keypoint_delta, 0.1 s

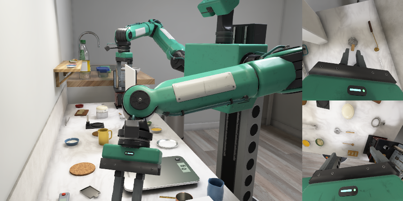R -145 182 1374, 0 100 0, -56 0 83, 110. L -46 311 406, -11 87 -49, -98 0 22, 23. Base. Camera 405, 0 23 97, 100 -1 0

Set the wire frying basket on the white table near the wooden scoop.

R500500500 L498516490499500499499500499
